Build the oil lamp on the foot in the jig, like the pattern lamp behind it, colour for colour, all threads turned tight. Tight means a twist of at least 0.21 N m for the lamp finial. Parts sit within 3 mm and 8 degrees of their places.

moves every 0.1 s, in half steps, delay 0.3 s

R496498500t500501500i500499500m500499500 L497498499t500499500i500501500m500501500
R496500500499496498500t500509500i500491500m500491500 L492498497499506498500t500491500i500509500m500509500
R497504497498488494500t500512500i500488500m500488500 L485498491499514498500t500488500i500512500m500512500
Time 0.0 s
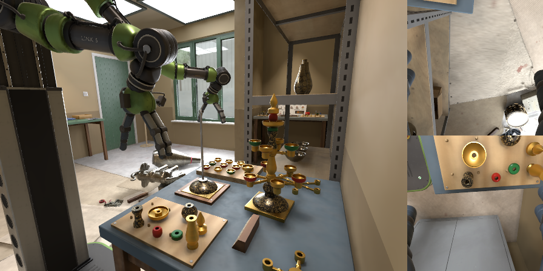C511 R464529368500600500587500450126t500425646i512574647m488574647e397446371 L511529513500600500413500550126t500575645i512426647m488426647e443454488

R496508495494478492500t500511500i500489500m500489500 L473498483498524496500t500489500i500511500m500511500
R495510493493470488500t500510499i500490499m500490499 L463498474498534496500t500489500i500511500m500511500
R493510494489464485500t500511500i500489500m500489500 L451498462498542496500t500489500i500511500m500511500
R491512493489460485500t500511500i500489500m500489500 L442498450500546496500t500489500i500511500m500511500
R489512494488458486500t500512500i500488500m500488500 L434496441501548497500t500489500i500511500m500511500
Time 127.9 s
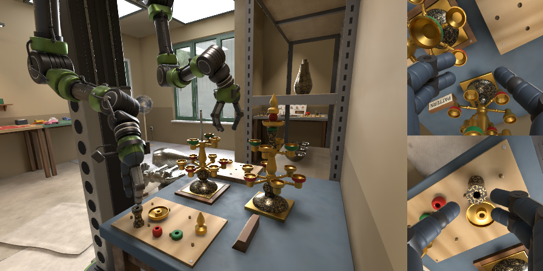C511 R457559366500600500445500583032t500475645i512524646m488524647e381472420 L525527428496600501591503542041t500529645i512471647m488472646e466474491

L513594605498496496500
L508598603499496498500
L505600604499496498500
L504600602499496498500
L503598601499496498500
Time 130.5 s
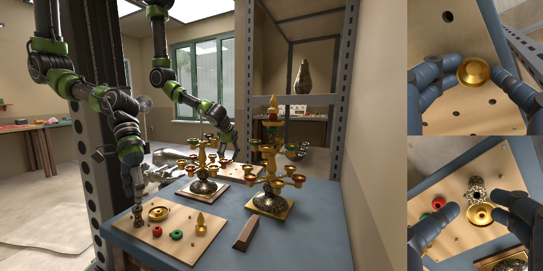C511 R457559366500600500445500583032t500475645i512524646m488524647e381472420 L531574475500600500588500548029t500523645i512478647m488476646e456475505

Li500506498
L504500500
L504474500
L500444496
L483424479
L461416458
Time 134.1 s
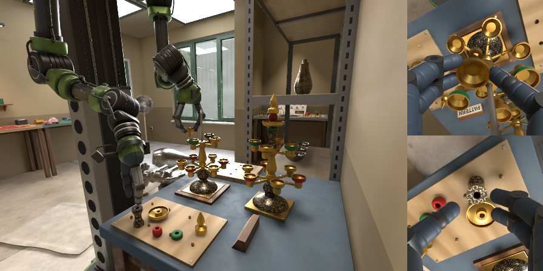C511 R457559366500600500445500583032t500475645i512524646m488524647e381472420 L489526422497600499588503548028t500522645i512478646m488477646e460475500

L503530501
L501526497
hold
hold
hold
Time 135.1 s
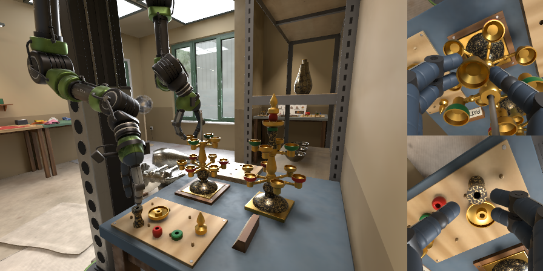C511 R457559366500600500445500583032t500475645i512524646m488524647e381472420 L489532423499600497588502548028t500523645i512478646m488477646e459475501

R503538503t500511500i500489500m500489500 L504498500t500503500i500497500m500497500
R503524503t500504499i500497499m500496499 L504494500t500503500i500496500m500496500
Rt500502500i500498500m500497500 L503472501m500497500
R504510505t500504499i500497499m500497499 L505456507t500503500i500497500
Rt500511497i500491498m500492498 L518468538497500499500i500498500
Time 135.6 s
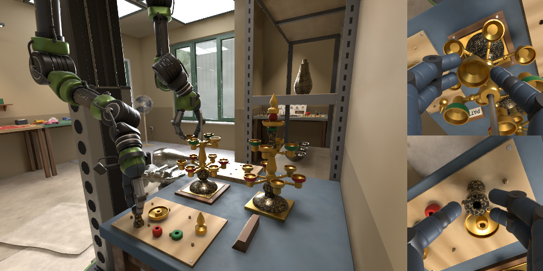C511 R457567366500600500444500583025t500478646i512521647m488521647e384472419 L489531423499600497588502548033t500525645i512476646m488475646e459475501

R503508503t500517493i500487496m500487496 L532496576496500495500
Rt500517493i500487496m500487496 L543522608493500494500t500501500i500499500
Rm500487495 L548534621491500493500
Ri500486496 L549538627491500493500
L549540627490500491500
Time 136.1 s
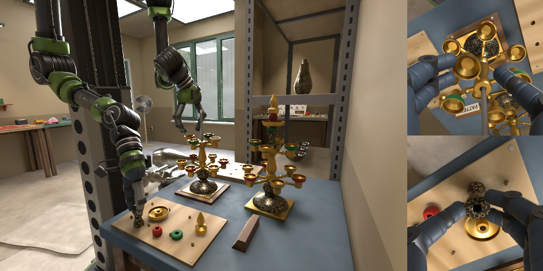C511 R457568366500600500444500583019t500482645i512518646m488518646e384472418 L491526427500600496588502548040t500529645i512472647m488472646e458475506

L549540627490500491500
L551540626490500491500
L551540626491500493500
L550540624491498493500
L543536612491498493500
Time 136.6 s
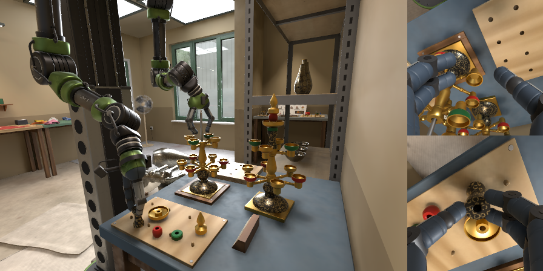C511 R457568366500600500444500583018t500482645i512518646m488517646e384473418 L500533452504599489588501548041t500529645i512472647m488472646e447471527

L535530594493500494500
L524522562496500495500
hold
hold
hold
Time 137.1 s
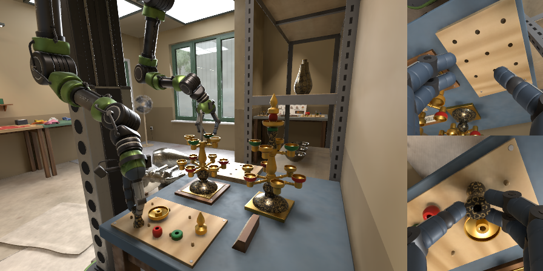C511 R457568366500600500444500583018t500482645i512518646m488517646e384473418 L508539475509598483588501548041t500529645i512472647m488472646e426465529

L506504504
hold
R502500504
R502474504
R505444507
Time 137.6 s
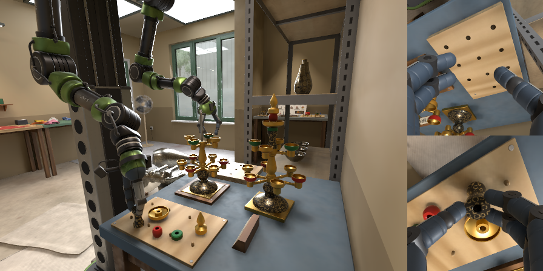C511 R457568366500600500444500583018t500482645i512518646m488517646e384473418 L510540479510598482588500548041t500529645i512472647m488472646e423465527

R522414521498494501500
R537396541500488500500t500515494i500486494m500488496
R549388555501482502500
R556384561501480502500
R557384565503480501500
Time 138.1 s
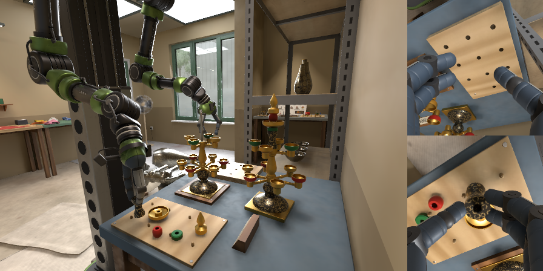C511 R459557368500600500442500581018t500483645i512518647m488518646e380471419 L510540479510598482587500548041t500529645i512472647m488472646e423465527

R557384565503480501500
R557384565503478501500
R557384565503478503500
R557384565502478504500
R557382565501480502500
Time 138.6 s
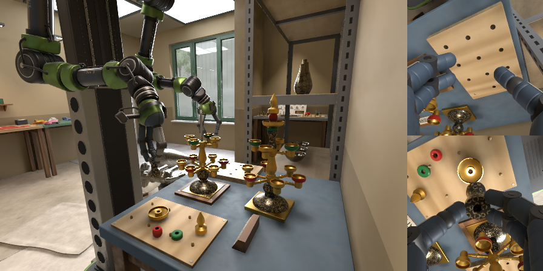C511 R469535379500600500433500574018t500483645i512518646m488518646e378471415 L510540479510598482587500548041t500529645i512472647m488472646e423465527

R558384567501480502500
R558384567503478501500
R562390570503478501500
R568398574503478503500
R577418585502476504500
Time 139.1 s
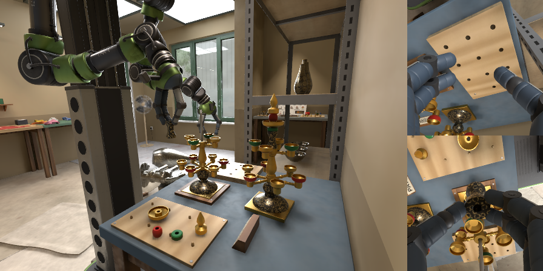C511 R479512392498600500423499563018t500483645i512518646m488518646e385473409 L510540479510598482587500548041t500529645i512472647m488472646e423465527

R584440593501476502500
R581468590501478502500
R570490579503484501500
R547502554503490501500
hold
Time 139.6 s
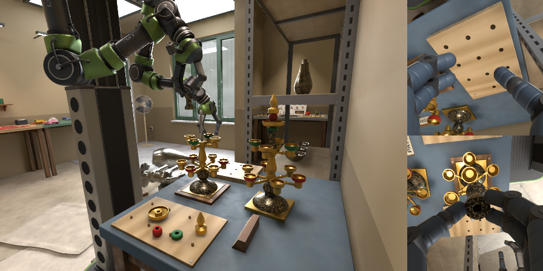C511 R493494408497600500413497550018t500483645i512518646m488518646e404475408 L510540479510598482587500548041t500529645i512472647m488472646e423465527

hold
R506502504
hold
hold
R507512501
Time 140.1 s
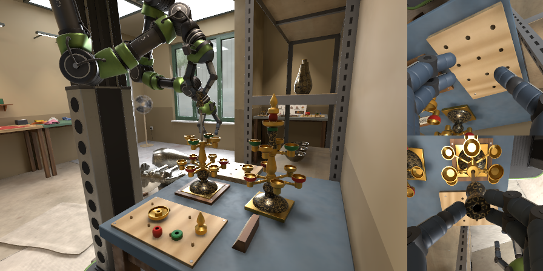C511 R500493416497600501411496545018t500483645i512518646m488518646e414474410 L510540479510598482587500548041t500529645i512472647m488472646e423464527

R508520499497500499500
R506524500
R504524500
hold
R504512500t500514495i500485494
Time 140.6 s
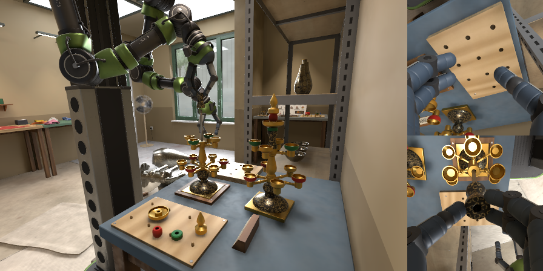C511 R501495416497600501411497545018t500483645i512518646m488518646e414474410 L510540479510598482587500548041t500529645i512472647m488472646e423465527

hold
hold
hold
hold
R503530501
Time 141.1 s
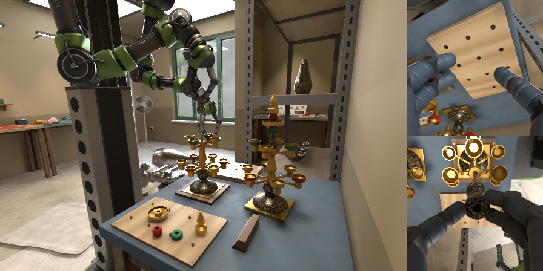C511 R501497416497600500411498545018t500482645i512518646m488517646e412474410 L510540479510598482587500548041t500529645i512472647m488472646e423465527

R503560501
R503592501
R503610501
R503610501
R503600501
R503576501
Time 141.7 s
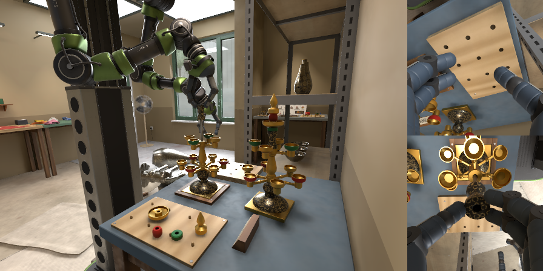C511 R501506416497600500411497545018t500482645i512518646m488517646e410475410 L510540479510598482587500548041t500529645i512472647m488472646e423465527

R503554501
R503532501
hold
hold
hold
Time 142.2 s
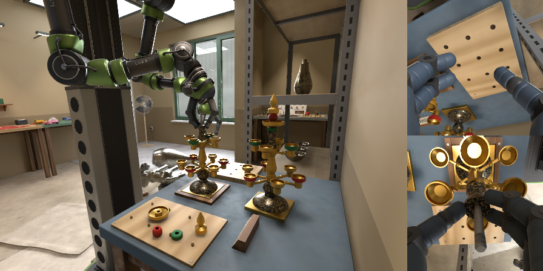C511 R500522416497600500411497545018t500482645i512518646m488517646e406475409 L510540479510598482587500548041t500529645i512472647m488472646e423465527

Rt500511496i500489496m500491497
R504502500t500504499i500496499m500497499
Rt500499500i500501500m500501500
R503500501t500498500i500502500m500502500
R503500501t500497500i500503500m500503500
R501498497t500496500i500504500m500504500
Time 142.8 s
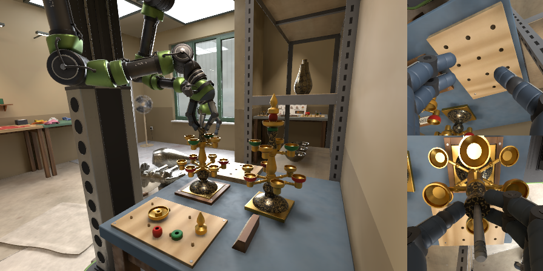C511 R500523416497600500411498545020t500481645i512519646m488518646e406475409 L510540479510598482587500548041t500529645i512472647m488472646e423465527

R494486481t500495500i500505500m500505500
R484476457501502502500i500503500
R478482431500514500500m500502500
R476498412500528500500
R477518403500538500500
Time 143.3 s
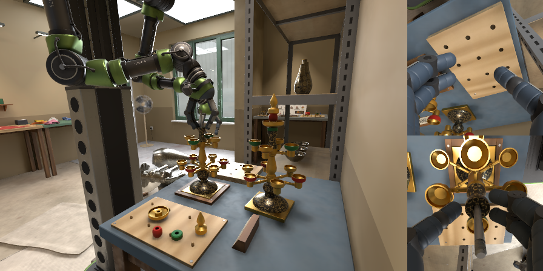C511 R500521414497600500411498545030t500476645i512524646m488523647e405475409 L510540479510598482587500548041t500529645i512472647m488472646e423465527

R478536401498544501500
R480550406498546501500
R483562412497548499500
R483574418497548499500
R485582422497548499500
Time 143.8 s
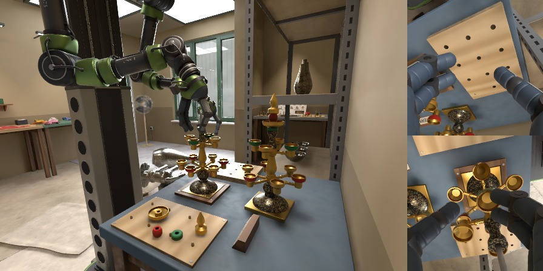C511 R495522397497600501422497562033t500474645i512524646m488524647e401475408 L510540479510598482587500548041t500529645i512472647m488472646e423465527

R485588424497548499500
R485590424498548501500
R485592424498546501500
R485592424497546499500
R484594424497548499500
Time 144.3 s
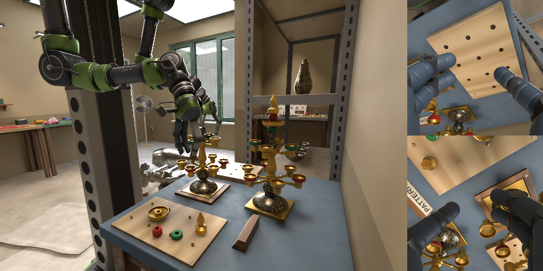C511 R491537380499600501446498584033t500474645i512524646m488524647e401475408 L510540479510598482587500548041t500529645i512472647m488472646e423465527

R484594424497548499500
R484592424497548499500
R484590424497546499500
R485580433498542501500
R490566446498534501500
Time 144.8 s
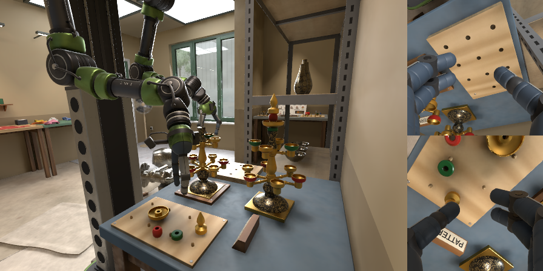C511 R487555365499600501477499597033t500474645i512524646m488524647e407475407 L510540479510598482587500548041t500529645i512472647m488472646e423465527

R494544466500522500500
hold
R500512494
hold
hold
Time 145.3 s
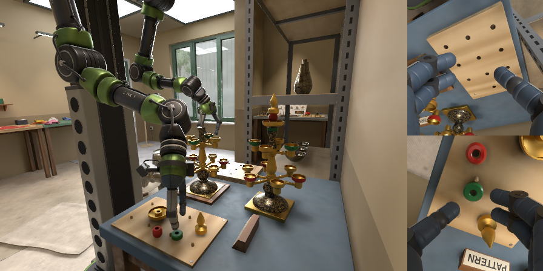C511 R484568354500600501501499600033t500474645i512524646m488524647e417473402 L510540478510598482587500548041t500529645i512472647m488472646e423464527

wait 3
R504504500
R504506498
hold
hold
R504504500
hold
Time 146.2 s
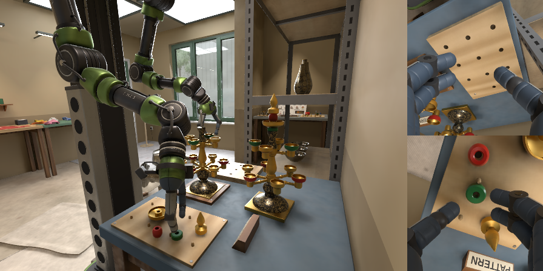C511 R484569353500600501502499600033t500474645i512524646m488524647e418473401 L510540479510598482587500548041t500529645i512472647m488472646e423464527

hold
R503526501498502501500
R503546503
R503558503
R505554502
R504538500499500498500
hold
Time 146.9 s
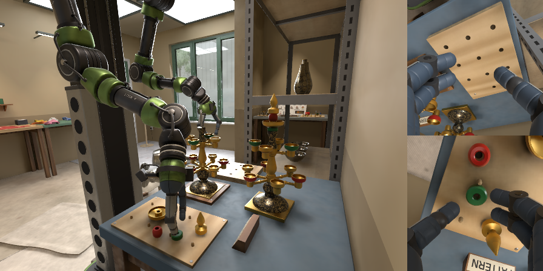C511 R484572353500600500502500600033t500474645i512524646m488524647e421473400 L510540479510598482587500548041t500529645i512472647m488472646e423464527

hold
Rt500504500i500496500m500496500
Rt500511500i500489500m500489500
Rt500503499i500497499m500497499
Rt500507497i500494498m500494498 L505504502
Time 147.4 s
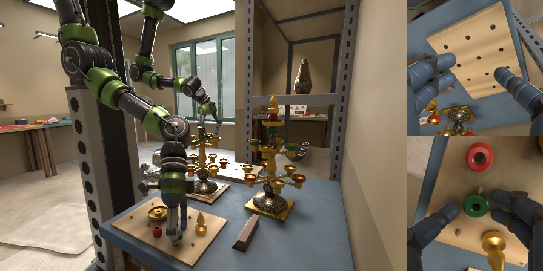C511 R485577353500600500502500600032t500475645i512524646m488524646e424472399 L510540479510598482587500548041t500529645i512472647m488472646e423464527

Rt500509496i500494497m500494497
Rm500494498
Rt500507498i500494499
Ri500493499m500494499
hold
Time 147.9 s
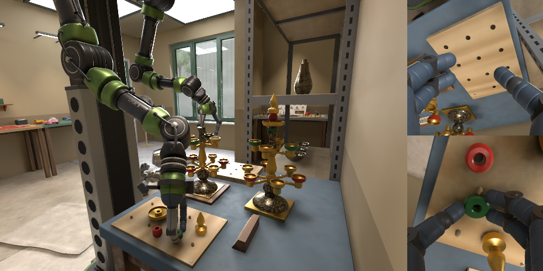C511 R484578353500600500502500600020t500481644i512519645m488518645e424472399 L510540479510598482587500548041t500529645i512472647m488472646e423465527

hold
hold
R504474498
R503444503
R510412524500494500500
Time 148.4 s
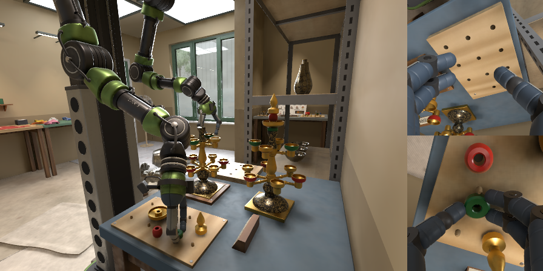C511 R484578353500600500502500600019t500482644i512518646m488518646e424472399 L510540479510598482587500548041t500529645i512472647m488472646e423464527

R516398548500488500500
R520388568501482502500
R523386575501480502500
R524384579501478502500
R524386579503478501500
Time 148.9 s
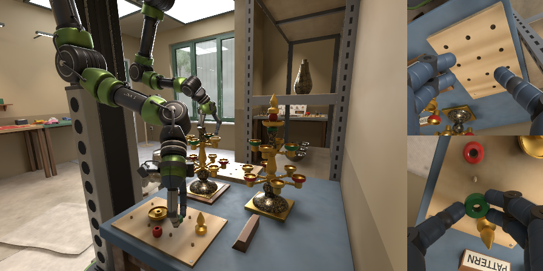C511 R485566356500600500500500600019t500481644i512518646m488518646e416474403 L510540478510598482587500548041t500529645i512472647m488472646e423464527

R524384579503478501500t500507498i500492497m500493498
R522386580503478501500
R522384580503478501500
R522386580503478501500
R522386580503478501500
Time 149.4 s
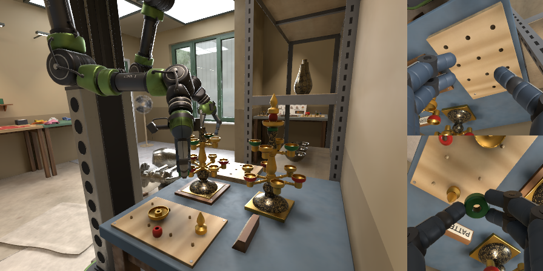C511 R489543371500600500486500599019t500481644i512518646m488518646e407475407 L510540479510598482587500548041t500529645i512472647m488472646e423465527

R525386581501478502500
R525390585501478502500
R528398592501478502500
R531418606503478501500
R533442616503476501500
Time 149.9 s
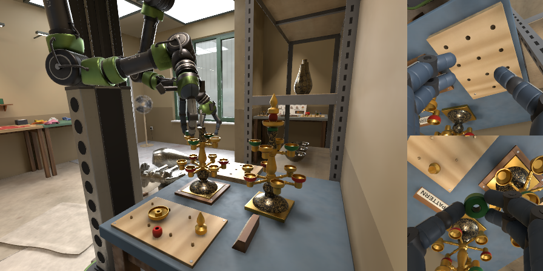C511 R493519387500600500471500596019t500481644i512518646m488517646e407475408 L510540479510598482587500548041t500529645i512472647m488472646e423464527

R532468612503478501500
R526490598503482501500
R519502566
hold
R508504514
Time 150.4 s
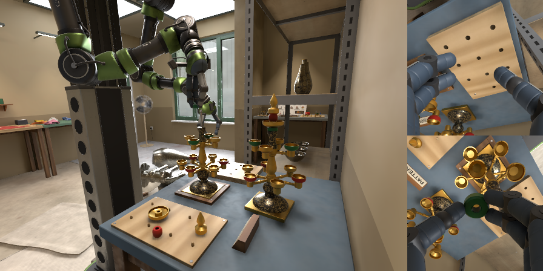C511 R498503407499600501456499590019t500481644i512518646m488517646e414474410 L510540479510598482587500548041t500529645i512472647m488472646e423465527

hold
hold
hold
R504518505
R504532505
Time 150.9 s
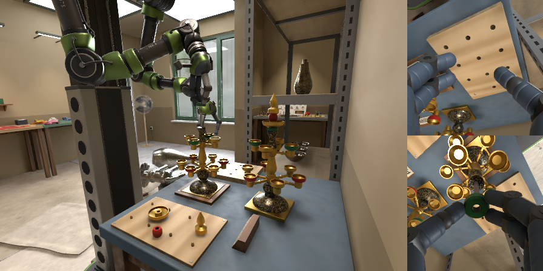C511 R500502415499600501452498588019t500481644i512518646m488517646e417474412 L510540479510598482587500548041t500529645i512472647m488472646e423464527

R503546503
R503554503
R503568501
R503578501
R503572501
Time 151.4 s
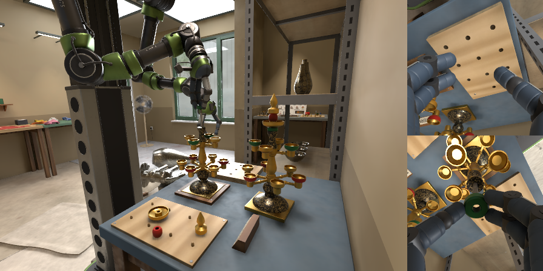C511 R500506416499600502452498588019t500481644i512518646m488517646e416474411 L510540479510598482587500548041t500529645i512472647m488472646e423464527

R503558501
R504536500
hold
hold
hold
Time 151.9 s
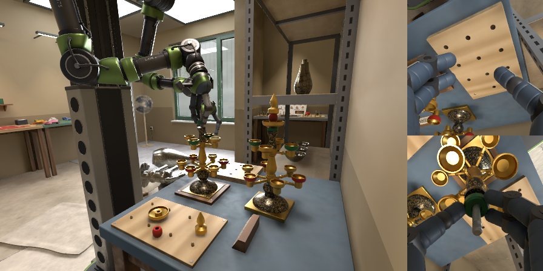C511 R500519416499600502452498588019t500481644i512518646m488517646e413474411 L510540479510598482587500548041t500529645i512472647m488472646e423464527

hold
Rt500504499i500496499m500497499
R503502503t500501500i500500501m500500501
Rt500499500i500502500m500502500
R503500503t500497500i500503500m500503500
Ri500503499m500503499
R502498499t500498500
R485486489i500502500m500503500
